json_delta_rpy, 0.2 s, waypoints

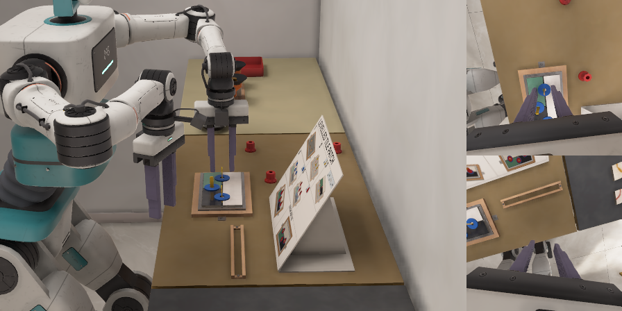R 295 -199 111, 0 0 -100, -33 -95 0, 51. L 380 152 51, 0 0 -100, 99 14 0, 36. Base. Camera 578 -1612 822, -9 92 -39, 100 9 -1

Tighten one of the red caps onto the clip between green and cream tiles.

{"right": {"position": {"x": 0.2, "y": -0.4, "z": -0.4}, "rotation": {"roll": 0.0, "pitch": 0.0, "yaw": -0.5}}, "left": {"position": {"x": -1.6, "y": 27.3, "z": 14.7}, "rotation": {"roll": 0.0, "pitch": 0.0, "yaw": 11.5}}, "base": {"forward": -0.6, "left": 0.0, "turn_left": 0.0}}
